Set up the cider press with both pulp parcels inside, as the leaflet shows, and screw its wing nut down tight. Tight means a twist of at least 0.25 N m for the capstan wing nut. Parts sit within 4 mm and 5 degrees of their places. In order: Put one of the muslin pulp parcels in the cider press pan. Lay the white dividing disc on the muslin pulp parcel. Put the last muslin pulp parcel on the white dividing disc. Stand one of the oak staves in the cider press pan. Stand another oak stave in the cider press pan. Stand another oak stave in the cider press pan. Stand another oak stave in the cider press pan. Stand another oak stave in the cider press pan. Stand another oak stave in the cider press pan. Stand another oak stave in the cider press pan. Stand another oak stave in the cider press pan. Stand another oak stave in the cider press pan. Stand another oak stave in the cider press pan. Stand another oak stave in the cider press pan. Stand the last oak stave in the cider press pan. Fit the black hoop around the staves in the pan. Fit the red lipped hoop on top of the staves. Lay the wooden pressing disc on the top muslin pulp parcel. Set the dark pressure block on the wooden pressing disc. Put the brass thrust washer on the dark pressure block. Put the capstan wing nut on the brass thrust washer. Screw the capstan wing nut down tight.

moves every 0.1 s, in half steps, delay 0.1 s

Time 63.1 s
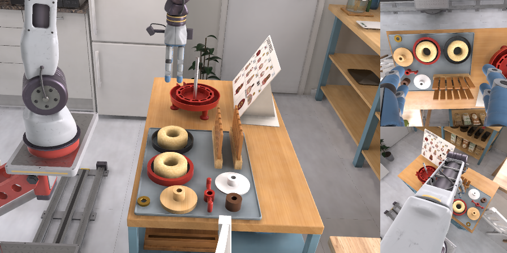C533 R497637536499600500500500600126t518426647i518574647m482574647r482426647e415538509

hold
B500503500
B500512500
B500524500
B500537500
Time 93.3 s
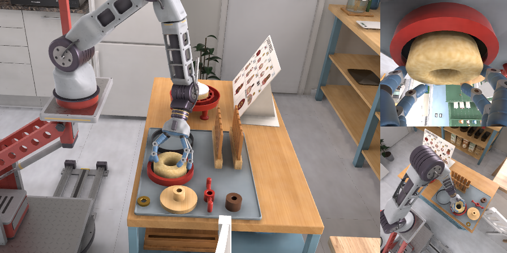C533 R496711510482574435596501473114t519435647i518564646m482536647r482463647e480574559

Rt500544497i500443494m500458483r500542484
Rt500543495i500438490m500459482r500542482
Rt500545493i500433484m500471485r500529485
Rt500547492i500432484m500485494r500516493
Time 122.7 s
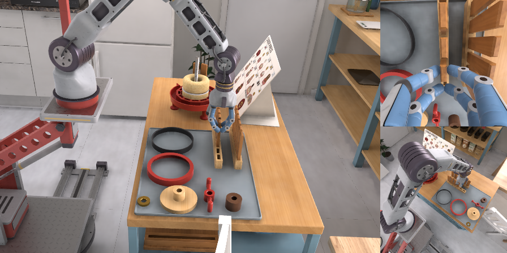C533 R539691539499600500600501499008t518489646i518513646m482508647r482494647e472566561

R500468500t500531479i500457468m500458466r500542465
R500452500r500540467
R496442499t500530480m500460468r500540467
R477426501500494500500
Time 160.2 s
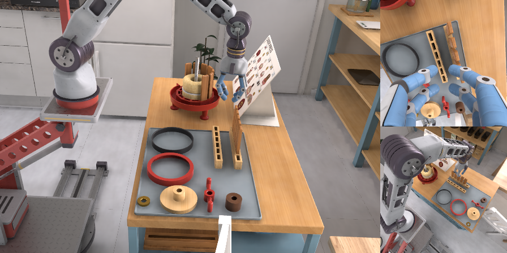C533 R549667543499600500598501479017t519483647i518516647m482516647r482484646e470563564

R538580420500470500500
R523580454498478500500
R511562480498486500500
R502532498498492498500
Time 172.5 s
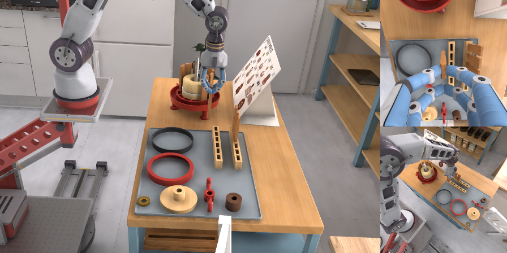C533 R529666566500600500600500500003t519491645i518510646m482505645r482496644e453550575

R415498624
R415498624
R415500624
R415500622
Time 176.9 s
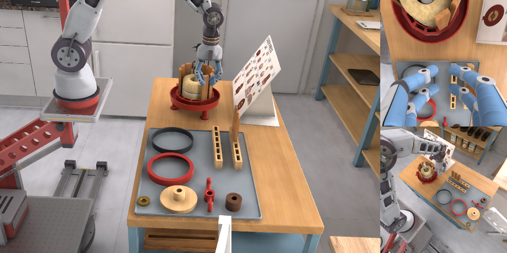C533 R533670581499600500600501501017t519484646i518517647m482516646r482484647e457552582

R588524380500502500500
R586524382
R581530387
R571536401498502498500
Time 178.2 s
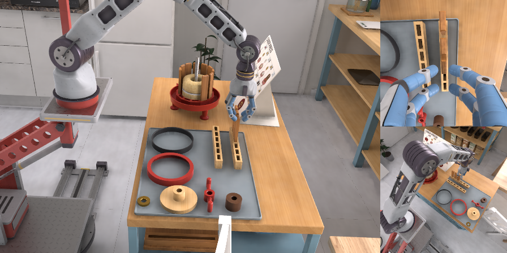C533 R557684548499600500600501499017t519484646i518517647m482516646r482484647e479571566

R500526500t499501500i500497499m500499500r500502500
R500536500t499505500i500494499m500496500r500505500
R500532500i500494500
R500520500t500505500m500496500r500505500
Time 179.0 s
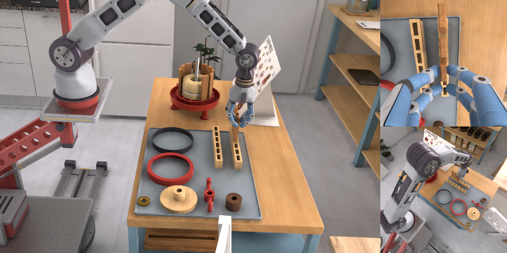C533 R557691548499600500600501499007t518489647i518512647m482510646r482491647e482574565

hold
Rt500506498i500492497m500493497r500508496
R500498500t500519491i500474486m500475485r500526484
R500484500t500530482i500460473m500462471r500539469
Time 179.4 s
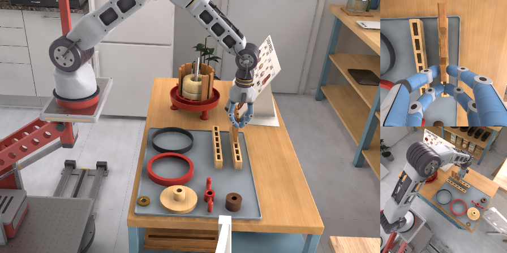C533 R557691548499600500600501499008t518488647i518512646m482507647r482494647e482574565

R500468500t500532479i500457468m500458466r500542465
R500450500t500531480m500459467
R498440500500498500500i500458469m500460468
R484426500500492500500
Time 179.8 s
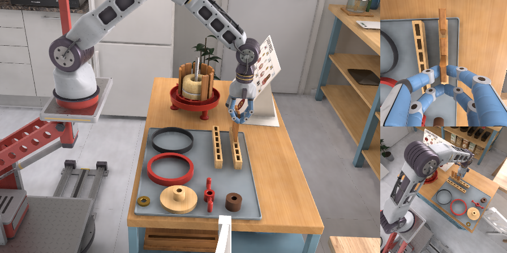C533 R557684548499600500600501499003t518490645i518509645m482505645r482496645e478570566

R464416504500486500500
R439422527500482500500
R422442556500480500500
R415468586500478500500
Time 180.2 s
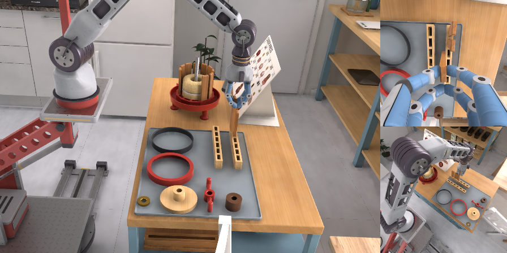C533 R548669551500600500600500509003t518491645i518509645m482506645r482497645e465558570

R418488601500478502500
R420498609502478502500
R420500609502480502500
R420500609502480500500
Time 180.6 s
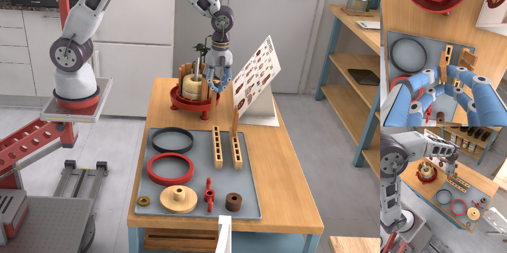C533 R533666569499600500597501522003t518491645i518509645m482506645r482497645e455551578

R420500609500480500500
R420498611500478500500
R422500612502478500500
R432506610502480502500
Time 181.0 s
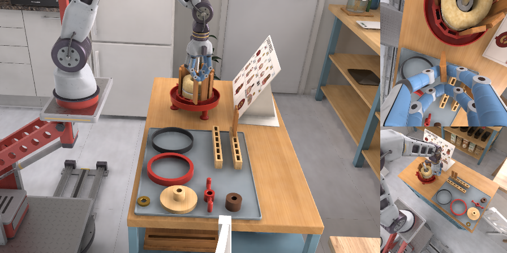C533 R517666591500600499593500536003t518491645i518509645m482506645r482497645e442545586

R446512603502482502500
R469518585502486502500
R484516560502490500500
R497512532502494500500
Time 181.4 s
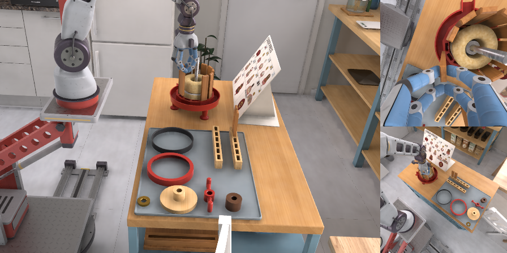C533 R506668611500600499588501548003t518491645i518509645m482506645r482497645e437543592

hold
hold
hold
R506508501
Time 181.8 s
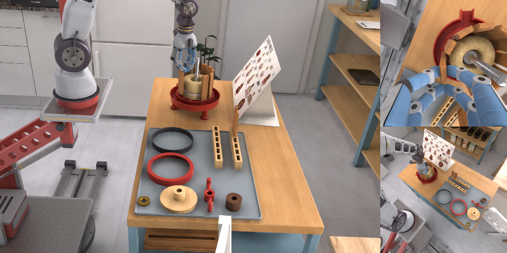C533 R505669615499600500586501550003t518491645i518509645m482506645r482497645e438544594

R509516504
R507520504498500502500
R504516501
R502518500
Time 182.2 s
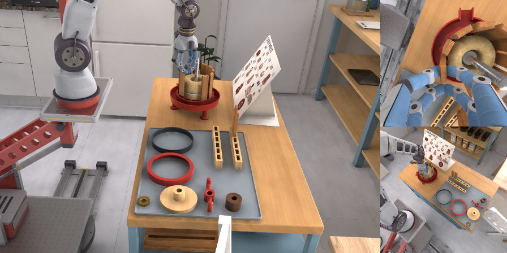C533 R506672616499600500587501550003t518491645i518509645m482506645r482497645e441545595

R500524500
R498528500
R500528500
R500518500
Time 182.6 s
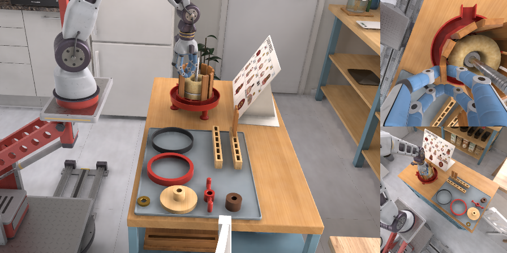C533 R506676616499600499586502550003t518491645i518509645m482506645r482497645e444546596

hold
hold
hold
Rt500523487i500466479m500467478r500533477
R500498500t500508496i500487494m500488494r500513494
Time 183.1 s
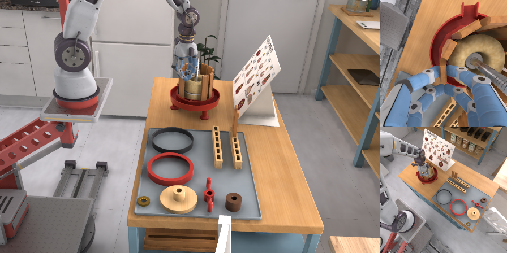C533 R506679616499600499586502550003t518490645i518510645m482506645r482496645e445547597

Rt500499500i500500501m500500501r500501500
Ri500501500m500501500r500500499
Rr500500499
R500498500t500500499i500500499m500500499r500500499
R500486500t500498499i500502499m500502499r500498499
R500474500t500496499i500504499m500503499r500497499
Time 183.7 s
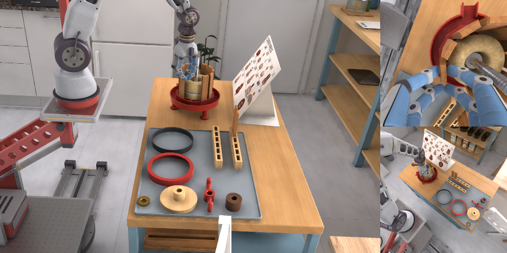C533 R506678616499600499587502550008t518488646i518512646m482508646r482494646e445547597

R500460500r500497500
R503452497500502500500t500498501i500502501m500505501r500495501
R512442482500510500500i500501501m500505501r500493501
R529446463500516500500m500505501r500493501
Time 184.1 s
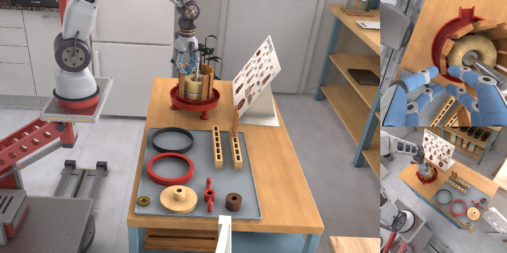C533 R506671616499600499587501550015t518484645i518515645m482511645r482491645e440545595

R555472437500520500500m500503501
R579504411500522500500
R591524395500524500500
R594526390500524500500
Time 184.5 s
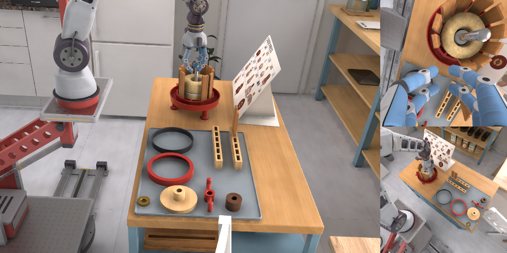C533 R517665604499600500592501538016t518484646i518516646m482516646r482484646e443546591

R596528390500524498500
R596530390498524498500
R594528390498524498500
R594528390498524500500
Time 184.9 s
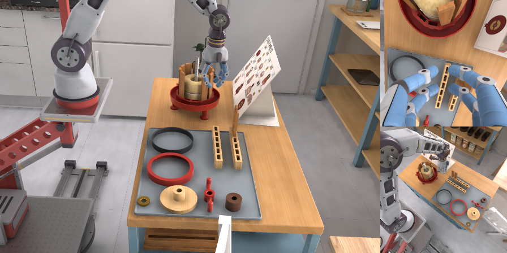C533 R538671579499600500598501520016t518484646i518516646m482516647r482484646e463556580

R589534397500524500500
R579540411500522498500
R552550440498518498500
R525550471498514498500
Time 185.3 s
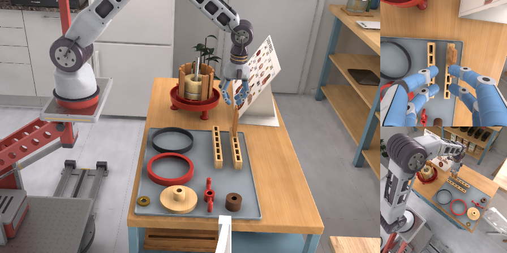C533 R553677562498600501600501506016t518484646i518516646m482516647r482484646e474566573

R508534494
hold
R500502500
hold
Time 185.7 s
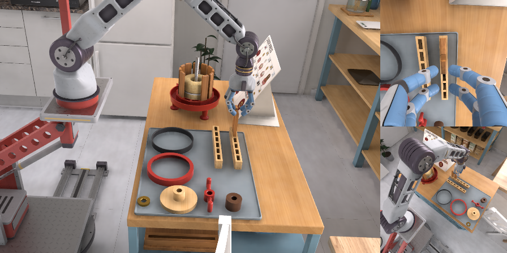C533 R557684558499600501600501499016t518484646i518516646m482516647r482484646e479570571

hold
R500512500
R500526500m500498500r500501500
R500534500t500504500i500496500m500495500r500504500
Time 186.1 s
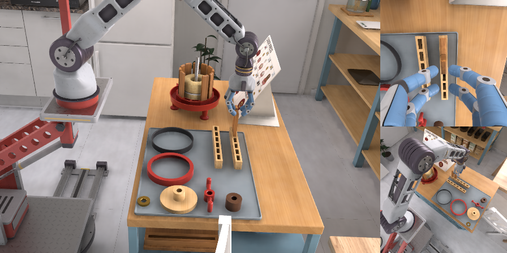C533 R557686558500600501600500500016t518484646i518516646m482516647r482484646e480571570

R498530500
R498520500m500495500r500505500
Rt500504500i500496500m500495500r500505500
Ri500496500m500495500r500505500
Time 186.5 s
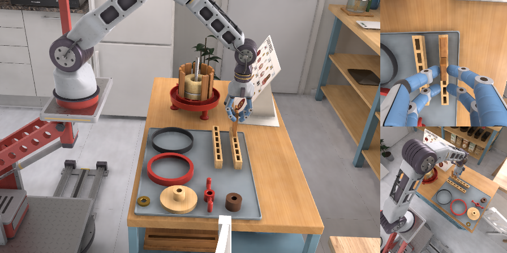C533 R557691557499600501600501500009t518488646i518513646m482511647r482488646e481573570

Rt501499500i500501500m500495500r500505500
Rm500495500r500505500
Rt500507497i500490496m500491496r500508496
Rt500520491i500472486m500475484r500525485
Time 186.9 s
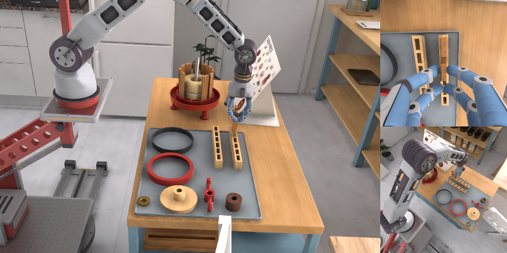C533 R557691557500600501600500500009t519487646i518513647m482507647r482493647e481573570

R500498500t500530482i500459472m500462469r500538470
R500484500t500531480i500457468m500459466r500541467
R500468500t500531480m500460467
R500452500r500540468
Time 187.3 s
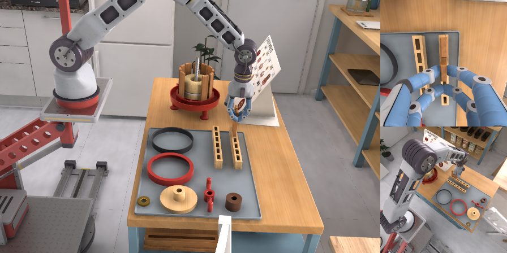C533 R557690558499600501600501500003t519491645i518510645m482504645r482495645e481572570

R498442500500498500500
R487426501500486500500
R470418506500470502500
R447424525500456500500
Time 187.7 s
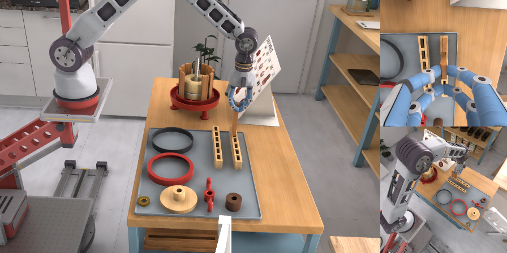C533 R555676558500600500600500506003t519491645i518510645m482504645r482495645e473565571

R429442550500450500500
R421466579500448500500
R423486597500450502500
R425498606500450502500
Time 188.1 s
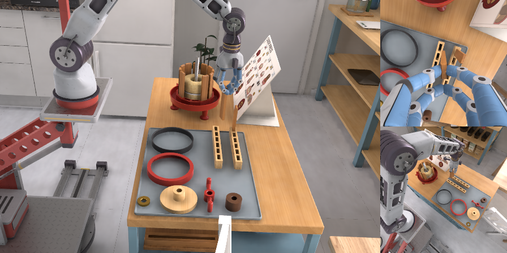C533 R543666566500600500594500535003t519491645i518510645m482504645r482495645e462556576

R425500608500452500500
R425500608502452500500
R426500609502452502500
R432506604502454502500
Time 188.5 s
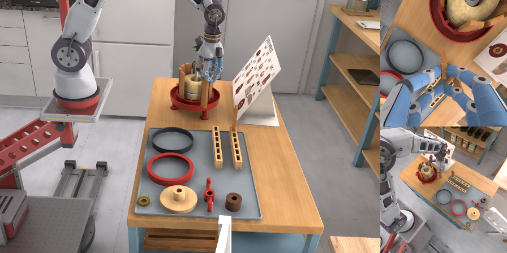C533 R528666588500600500576500565003t519491645i518510645m482504645r482495645e450549585

R440512595500458500500
R455516572500466500500
R470516551502476500500
R486510526
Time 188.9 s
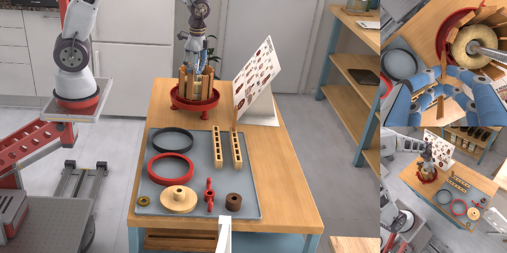C533 R516668607500600499554501584003t519491645i518510645m482504645r482495645e444546592

hold
hold
hold
R503500503500498500500
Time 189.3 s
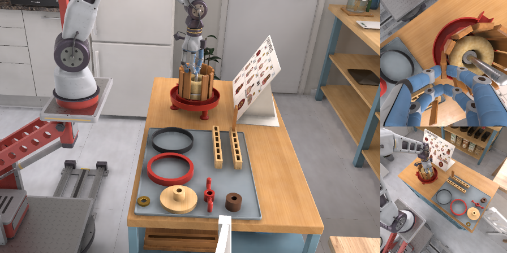C533 R514669610500600500550500587003t519491645i518510645m482504645r482495645e443546593

R505502505
R505506503
R502512500
R500520500
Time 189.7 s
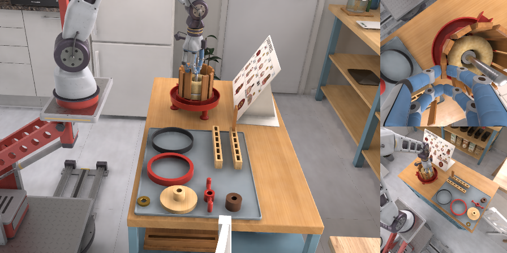C533 R514670611500600500549500587003t519491645i518510645m482504645r482495645e444546593

R500526500
R500528500
R500526500
R498516500
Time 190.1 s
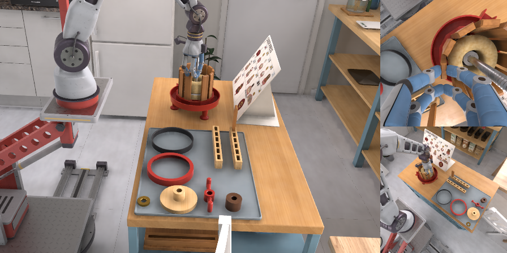C533 R515674611500600500549500587003t519491645i518510645m482504645r482495645e447548594

hold
R500500500
hold
hold
Rt500516492i500475488m500477487r500523487
